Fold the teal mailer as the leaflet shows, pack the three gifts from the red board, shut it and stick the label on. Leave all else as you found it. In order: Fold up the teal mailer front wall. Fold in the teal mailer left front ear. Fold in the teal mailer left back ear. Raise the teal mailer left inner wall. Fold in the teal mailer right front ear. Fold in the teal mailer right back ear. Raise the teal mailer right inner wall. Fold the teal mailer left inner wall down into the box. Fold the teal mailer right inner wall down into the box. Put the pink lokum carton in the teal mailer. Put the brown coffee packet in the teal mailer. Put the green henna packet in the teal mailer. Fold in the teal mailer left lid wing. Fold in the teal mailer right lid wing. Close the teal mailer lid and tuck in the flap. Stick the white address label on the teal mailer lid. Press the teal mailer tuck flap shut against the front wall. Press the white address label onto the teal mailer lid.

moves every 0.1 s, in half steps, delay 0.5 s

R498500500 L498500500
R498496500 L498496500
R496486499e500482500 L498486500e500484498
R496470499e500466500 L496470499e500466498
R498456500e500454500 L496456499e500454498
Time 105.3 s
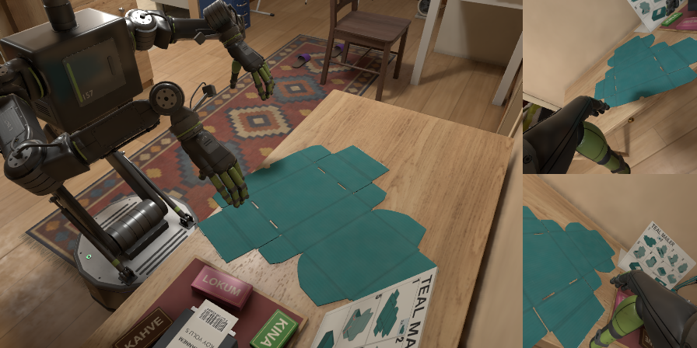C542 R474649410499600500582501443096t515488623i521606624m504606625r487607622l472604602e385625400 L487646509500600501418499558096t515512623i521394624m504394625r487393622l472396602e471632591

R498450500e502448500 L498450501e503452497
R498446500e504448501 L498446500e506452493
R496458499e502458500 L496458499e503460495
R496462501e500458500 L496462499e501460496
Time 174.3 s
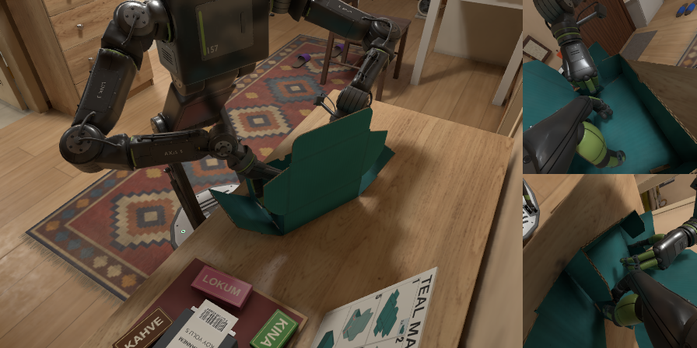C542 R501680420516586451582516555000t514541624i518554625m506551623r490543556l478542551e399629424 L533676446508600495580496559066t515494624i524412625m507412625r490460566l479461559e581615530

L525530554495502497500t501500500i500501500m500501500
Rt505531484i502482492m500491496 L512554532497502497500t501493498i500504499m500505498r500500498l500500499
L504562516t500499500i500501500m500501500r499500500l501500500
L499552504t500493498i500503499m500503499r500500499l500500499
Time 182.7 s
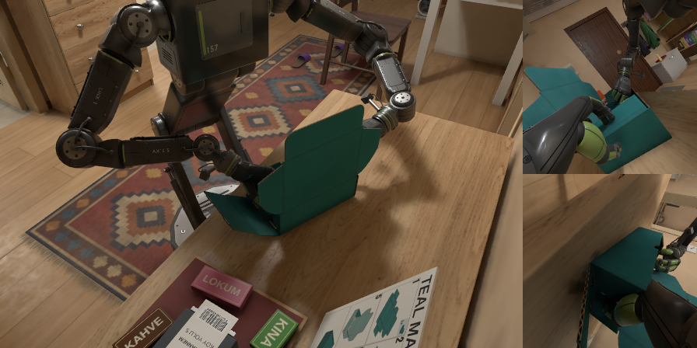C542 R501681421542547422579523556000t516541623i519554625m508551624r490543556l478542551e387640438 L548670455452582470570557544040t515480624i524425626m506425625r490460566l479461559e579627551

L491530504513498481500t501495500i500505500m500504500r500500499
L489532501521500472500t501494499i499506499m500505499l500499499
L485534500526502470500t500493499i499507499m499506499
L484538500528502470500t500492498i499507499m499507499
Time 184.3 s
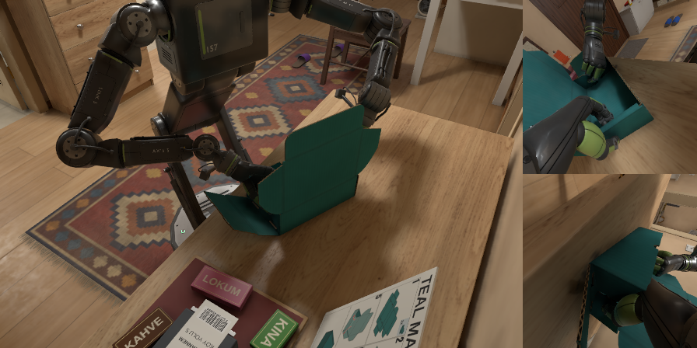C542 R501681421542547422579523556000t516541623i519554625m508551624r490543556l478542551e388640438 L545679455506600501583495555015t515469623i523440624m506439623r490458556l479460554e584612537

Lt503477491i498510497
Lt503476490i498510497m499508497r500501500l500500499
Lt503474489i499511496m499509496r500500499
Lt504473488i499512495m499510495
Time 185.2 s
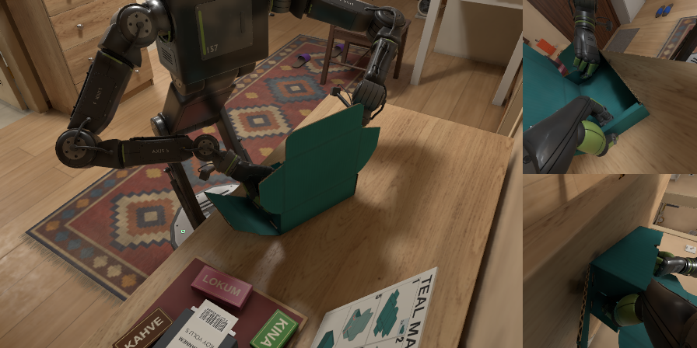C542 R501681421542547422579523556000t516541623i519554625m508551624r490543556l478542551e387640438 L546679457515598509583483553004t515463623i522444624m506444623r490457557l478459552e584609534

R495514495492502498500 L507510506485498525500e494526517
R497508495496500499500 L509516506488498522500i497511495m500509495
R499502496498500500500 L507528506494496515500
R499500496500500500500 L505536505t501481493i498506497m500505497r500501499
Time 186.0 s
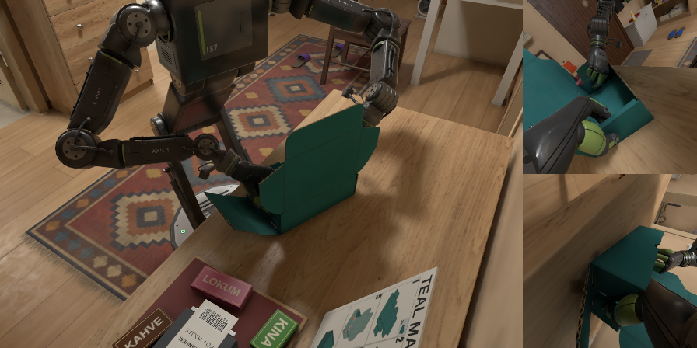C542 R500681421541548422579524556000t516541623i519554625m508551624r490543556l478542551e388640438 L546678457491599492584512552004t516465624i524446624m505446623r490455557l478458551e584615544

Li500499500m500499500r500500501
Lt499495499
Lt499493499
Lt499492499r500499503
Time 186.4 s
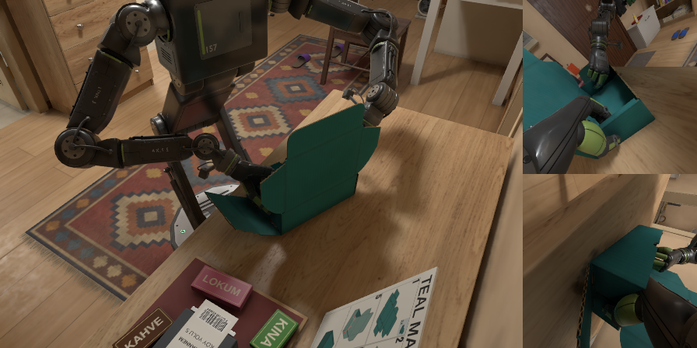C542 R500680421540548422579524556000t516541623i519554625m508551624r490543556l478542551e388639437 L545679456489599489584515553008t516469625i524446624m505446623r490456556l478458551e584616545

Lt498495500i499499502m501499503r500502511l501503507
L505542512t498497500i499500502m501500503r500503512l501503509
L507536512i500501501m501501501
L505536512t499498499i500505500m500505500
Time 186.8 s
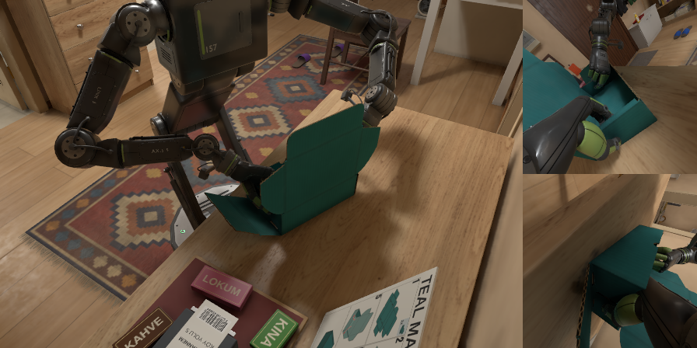C542 R500680421540548422579524556000t516541623i519554625m508551624r490543556l478542551e388639437 L545679455490599487583516553014t517473624i524444624m505444623r490456554l478458551e583616545

Lt500494499i501500500m500498500r499501507
L502542507t500494499i500495500m500495500r499501507
L500548506t500494499m500494500r500501508
R500502502 L500550506t500493499r500501510
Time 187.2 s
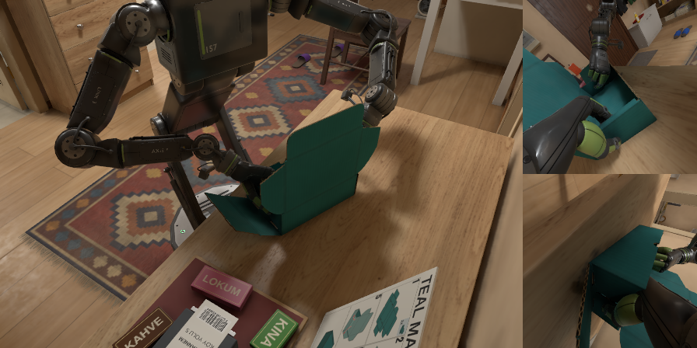C542 R500680421540548422579524556000t516541623i519554625m508551624r490543556l478542551e388639437 L545679456490599487583516553014t516472625i524443625m506443626r491458556l479461558e584616545

Lr500501511
Lt500492499r500501511
Lt500491498r500501512
Lt500491498r500501513
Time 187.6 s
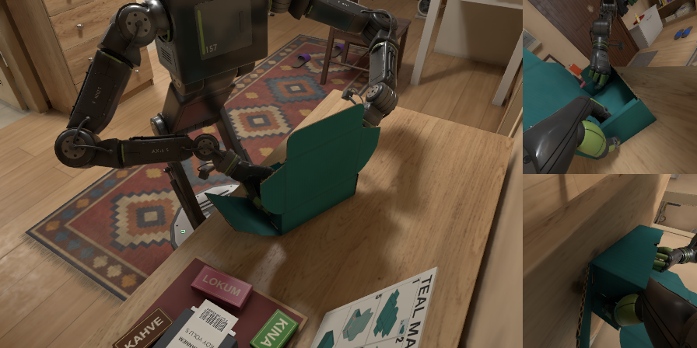C542 R500680421540548422579524556000t516541623i519554625m508551624r490543556l478542551e388639437 L545678456489599487583516553013t515471625i524443625m506442625r490459557l478461560e584616546

Lt500490498r500500513
Rt502526488i501484493m498489494 Lt501493498i500497500m500496500r500500514
R500500502504500501500t501511496i501493498m499496498 L500538506t500500498i500491500m500491500r500499514
R500498502507500504500t500499500i499501500m500501500 L499528506t500502498r499499515
R500496502509500506500t499498500i498503500m500503500 L499518504t500503498r499498516
R500492502509500506500t499496500i498505500m500505500 L497506503512502503500t500504500r499498516
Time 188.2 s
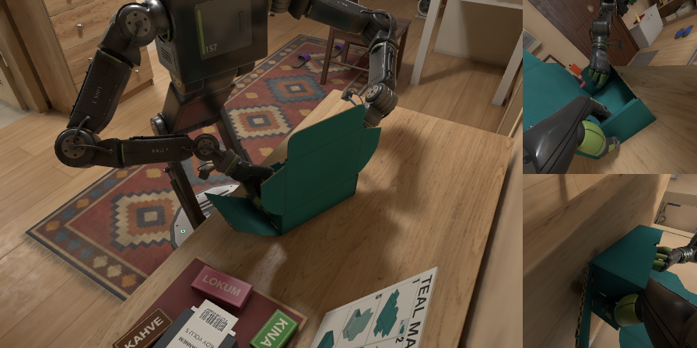C542 R500680421541548422579524556000t516541624i519554625m508551624r490543556l478542551e388639437 L545679456489598486583516554015t515470625i524440625m506440625r490460559l478461560e583616546

R500472502515500506500t498492500i500511500m501510500r500499502l500499501 L494472507510500501500t500516501i500488500m500488500r499496514
R497448503523502506500t498491500i501508500m499509501r500498506l501497503 L490436508509500498500t500524501i500480500m500479500e508468477
R491438504534506505500t499494500i502505500r500500505l501498505 L473414493506496491500m500482500r500498499
R486444507544508505500t499498500r500499503l500499503 L452422477506490483500r501501494
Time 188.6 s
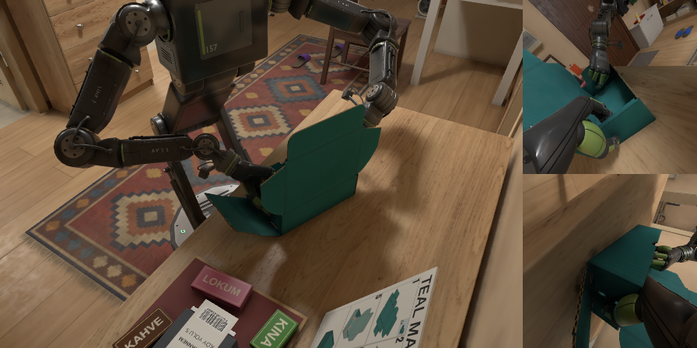C542 R500680421540551424579523557000t517539624i520554626m508552624r490543556l478542551e388638436 L546678456489599487583516554022t515469624i524433625m506433625r490461563l479461560e584616546

R482452506550508507500t500501500i502500500m499500500r500500502l500500502 L436468461506488477500r501502493
R480456505554508508500i502500500r500500502l500500502 L434520452506486477500r500501494
R476460504554508506500r500500502 L451564465504490484500
R470462505554508506500t500496500i501504500m500504500r500500502l501500502 L477590486502494492500r500500498e477538453
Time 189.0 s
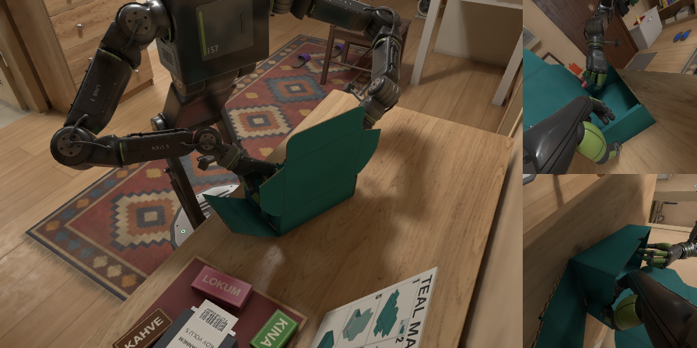C542 R501674420537561430578520559015t516532624i520562625m508561625r490541559l478540553e389633430 L545671456489599491583514555048t515484624i524421626m506421626r489458578l479461560e585612546

R450472487552504499500t500489500i501511500m500511500r500500502l501500502e473486508 L493592502501496496500r500500498
R425486462548498490500e453508529 L499578506r500500498
R411494446546496481500m500507500r500499501e454516536 L496554507r500500498
R406498441545496478500l500500501 L496534507r500500498
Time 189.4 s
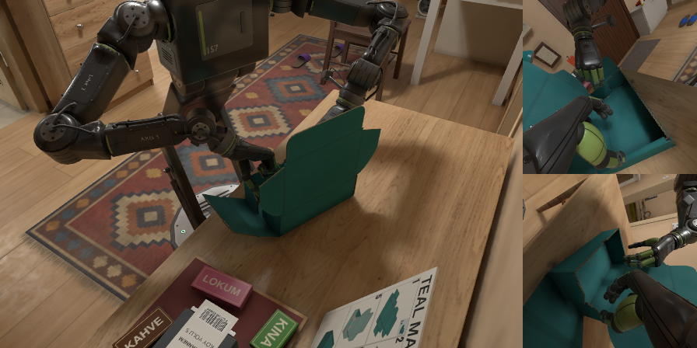C542 R497663422529584454581503558018t515530624i523564625m506563625r490541563l478539556e388621424 L535664449505600495579499562070t515496624i524411625m506411625r490459571l479461560e585606533

R410504442545496478500r500499501 L496520507
R414514447545496478500 L498520510r500501498
R425534454535496484500 L498528510i500498500
R434554460520498493500 L497534512i500497500
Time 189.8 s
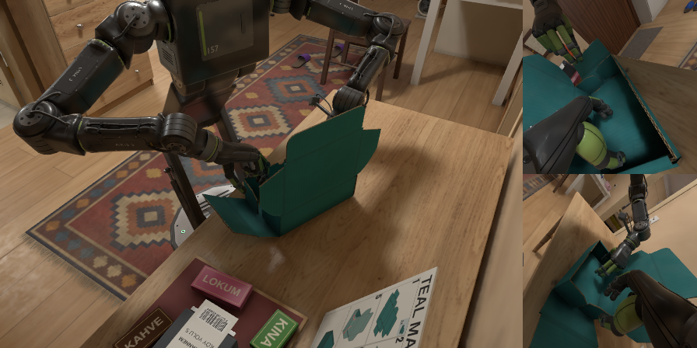C542 R487657419530595487583482553035t515522624i524572625m506572625r490541565l479539559e378615427 L532681446509600496577495564070t515496624i524411625m506411625r490459569l479461560e581612528

R458568479509498498500 L499534512i500495501
R481576495 Li501493501
R497556503 Li502492501
R501526504 Li502491501
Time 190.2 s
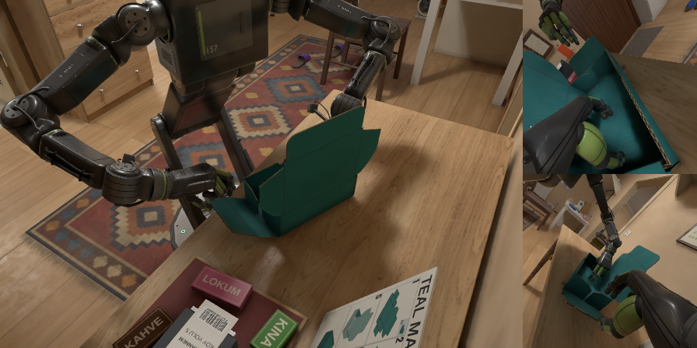C542 R468657407545588517576452544040t515519624i524574625m506574625r490540566l478539560e370616433 L531685447508600495577497564069t515496624i523413625m506411625r490459567l479461560e581615529

R501506504 Li503490501
hold
L499534512i503489500
R517500515e526510486 Li502489499
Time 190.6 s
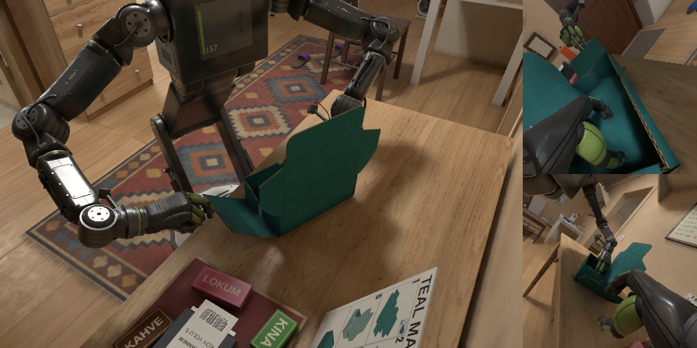C542 R459669401549584526573445540040t515519624i524574625m506574625r490540566l478539560e374623434 L531685447506600493577500564068t515496624i522415625m506411625r490460566l479461560e581616530

R542500531500498498500e531514485 Li502488499
R554492541500496498500 Li503487499
R554480541500494500500
R551472536500496500500 Li503486499
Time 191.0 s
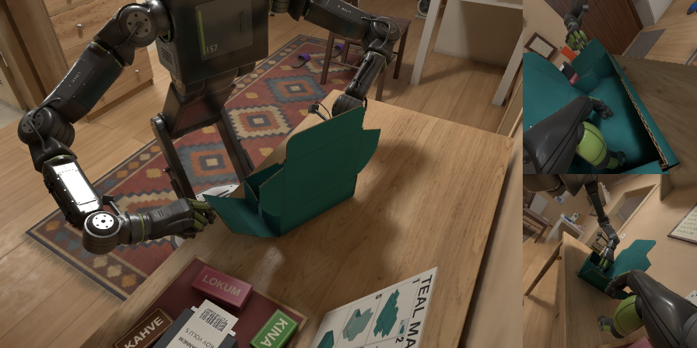C542 R459672401548584526573446540040t515519624i524574625m506574625r490540566l478539560e375625434 L531685447505600493577500564068t515496624i523415626m506411625r490460566l479461560e581616530

R549474533500496498500
R549480533500496498500 Li503486499
R549486535 Li503486499
R547496535500498500500 Li503485499
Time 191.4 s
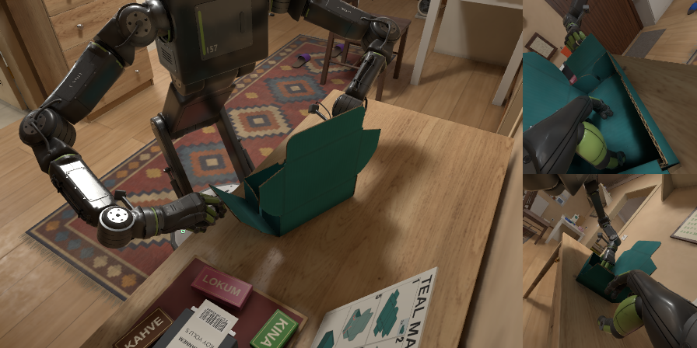C542 R467671406548583527573445541040t515519624i524574625m506574625r490540566l478539560e376625434 L531685447505600493577501564068t515496624i523414625m506411625r490460566l479461560e581616530

R545504532500496498500e549522486
R542512529500496498500m500501500e551522486 Li503484498
R539520526
R535524525500498500500
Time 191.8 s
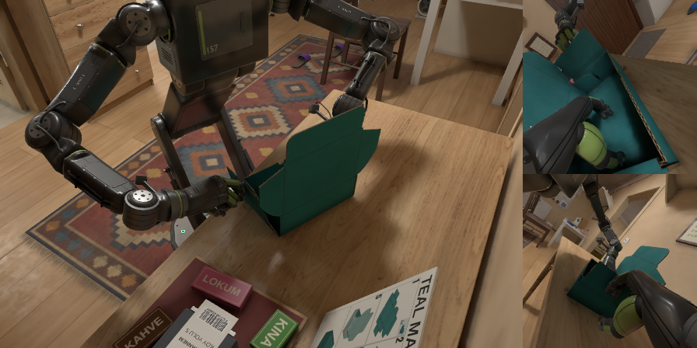C542 R478665414547583529571445544040t515519624i524574625m506574625r490540566l478539560e379627432 L531685447505600493577501564069t515496624i524413625m506411625r490460566l479461560e581616530

R533530525500496500500
R524526519i500505501 Li503483498
Ri500504501
Li502483498
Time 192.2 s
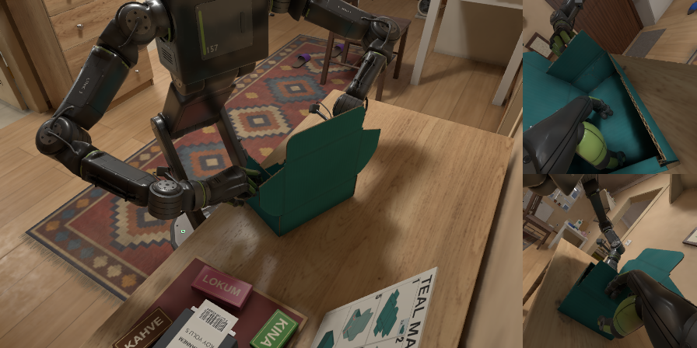C542 R488665421547583530569444546040t515519624i524574625m506574625r490540566l478539560e385629431 L532685447505600493577501564069t515496624i524412626m506411625r490460566l479461560e581616530

Ri500499500m500500501
Rt500501500i500498500m500501501
R496516499t500504499i500497499m500499500r500500499
R494528499t500508499i499496499m500497499r500500498l500500498 Li503483498
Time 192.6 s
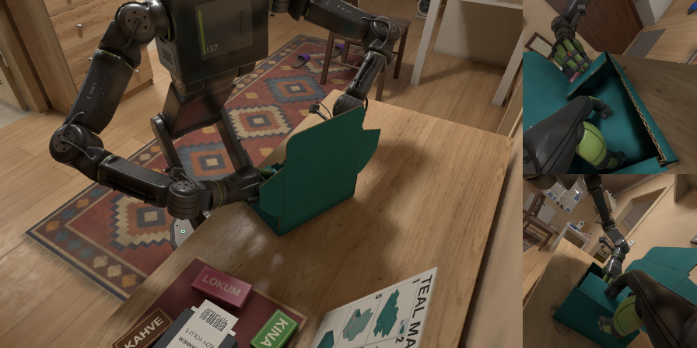C542 R495670425546583532568444547040t515519624i524574625m506574625r490540566l478539560e390634431 L532685447505600493577501564069t515496624i524412625m506411625r490460566l479461560e581616530

R492536498r500500497l501500497 Lt501501501
R492540498t500505500
R492542498t501502500i500495500r500501498l500501498
R492542498 Li501494499
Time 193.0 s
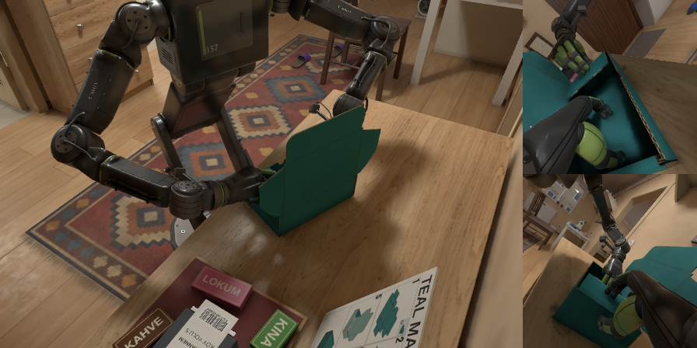C542 R495670425546583531568444547040t515519624i524574626m506574625r490540566l478539560e391634431 L532685447505600493577500564069t515495624i523412625m506411625r490460566l479461560e581616530

R498536501495502511500t500502499i500496499 Lt502488500i498509502m500502501r500500499l500500499
R501530504486502523500t500503499m500497500 Lt502476499i497517503m500507500r500500497l501500497
R504532507481500532500t500505499i499494499m500495500r500499500l501500500e528478470 Lt503463496i497525503m500513499
R506534508483500535500t500505499i499493499r500500501 L503530511r500500497l501499497
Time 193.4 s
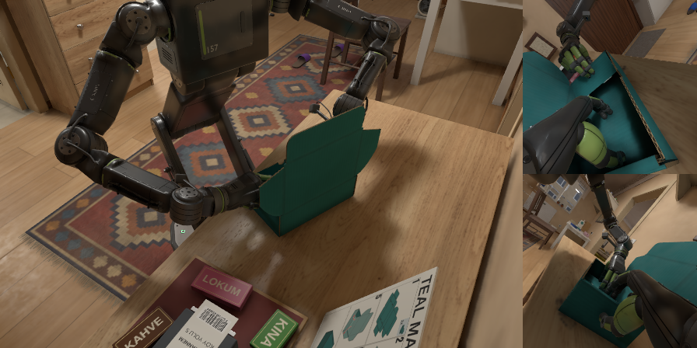C542 R495675425546583531568444547034t515525623i523574625m506574624r490540564l479539557e392636432 L531685447506600493577500564075t514497624i525402625m506411625r490460566l479461560e581616530

R506536510482500537500t500506499m500495499r500500501l501500499 Lt504476497i499524501m500504500r500500497l501500497
R506538510482500539500t500506499i500493499m500495499 Lt501517501i500516500m501490502r500500499l500500499
R503538511484498539500t500507499i500493499m499495499 Lt499529503i501511500m501485502r500500502l500500504
R501538511484498539500t500509498i500493499m499495499r500500504 Lt499530502i501512501l500499503
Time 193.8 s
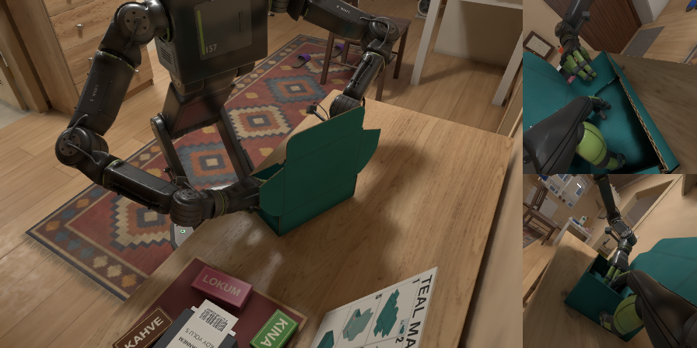C542 R494678424543586527571450549030t515528623i524573625m506573624r490541561l478540556e392636432 L530685447508599494577498564077t513497624i525397624m505414624r490460565l479461559e580616529

R501532511484500539500t500511497i499494499m500495499 Lt500530501i500511501m500492500r500500502l500500503
R499522510485500535500t500512497i499494499m500495499l500501499 Lt500529500i500511501r500500502
R498512508488500532500t501514496i499493499r500500503 Lt501524499i499513502m499497501
R496504507486500531500t501515495m500495499 Lt502518499i499514502
